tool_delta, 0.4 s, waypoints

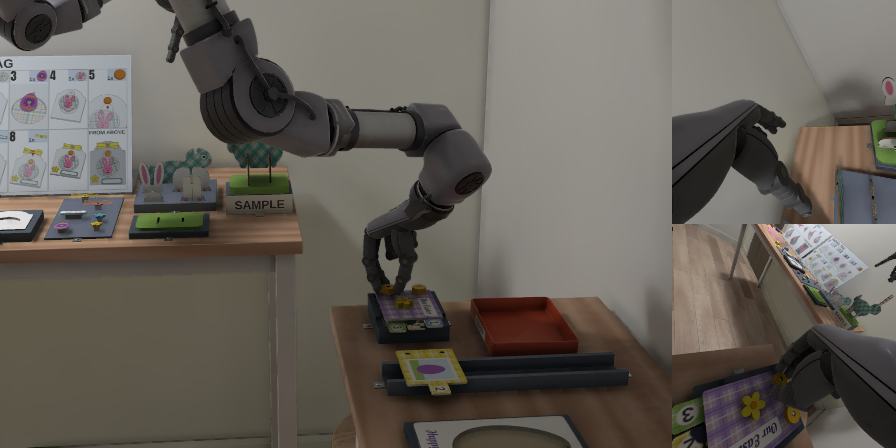R 78 557 1437, 0 100 0, -74 0 67, 17, tips 15 30 124, 22 63 126, 5 62 125, -12 43 56, -28 40 51. L -286 327 2130, 0 100 0, -73 0 -68, 96, tips 15 12 123, 26 -105 124, 5 -106 125, -16 -106 122, -40 -102 103. Base. Camera 609, 0 31 95, 100 0 0

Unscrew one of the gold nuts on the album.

R501501500499500602509t500496500i501507499m500505500r500497506l501498505 L500500500 B500500500
